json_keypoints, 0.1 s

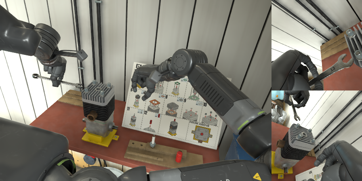R 454 -185 272, 13 23 -96, 48 84 26, 17, tips 15 25 124, 15 69 125, 7 43 74, -10 41 66, -21 40 59. L 418 111 264, -3 19 -98, -94 -33 -3, 2, tips 20 -34 106, 20 -56 108, 7 -45 63, -10 -43 56, -22 -42 51. Base. Camera -108 -326 633, 82 23 -52, 30 -95 5
{"right": {"points": [438.9, -212.9, 387.4, 445.7, -200.7, 266.8, 463.2, -170.0, 276.5], "thumb": [14.8, 24.6, 124.3], "index": [15.4, 69.2, 125.4], "middle": [6.5, 43.2, 74.4], "ring": [-9.7, 40.6, 66.2], "little": [-21.0, 39.6, 59.4]}, "left": {"points": [421.3, 88.3, 381.3, 407.2, 107.5, 263.2, 428.0, 114.7, 263.9], "thumb": [19.9, -33.7, 106.3], "index": [19.8, -56.4, 107.8], "middle": [6.6, -45.2, 62.9], "ring": [-9.8, -43.0, 55.6], "little": [-21.7, -41.7, 51.1]}, "base": [0.0, 0.0, 0.000]}

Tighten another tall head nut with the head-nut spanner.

{"right": {"points": [440.1, -212.8, 386.9, 447.0, -200.5, 266.4, 464.2, -170.2, 275.9], "thumb": [14.9, 24.4, 124.3], "index": [15.4, 69.1, 125.4], "middle": [6.5, 43.2, 74.5], "ring": [-9.8, 40.7, 65.3], "little": [-21.3, 39.6, 59.0]}, "left": {"points": [423.3, 87.0, 375.2, 409.5, 106.7, 257.2, 428.4, 113.4, 257.8], "thumb": [19.9, -45.7, 100.3], "index": [20.8, -45.4, 100.8], "middle": [6.7, -44.5, 62.9], "ring": [-9.9, -43.2, 55.3], "little": [-21.0, -40.8, 51.8]}}
